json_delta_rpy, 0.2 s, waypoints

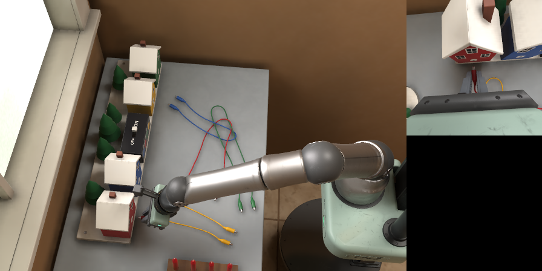R 676 195 75, 48 0 -88, 0 -100 0, 11. Camera 463 724 1441, 5 -51 -86, -100 -9 0

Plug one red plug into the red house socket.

{"arm": {"position": {"x": 4.4, "y": -0.3, "z": -12.1}, "rotation": {"roll": 0.2, "pitch": -0.1, "yaw": -0.6}, "grip": 0.00}}
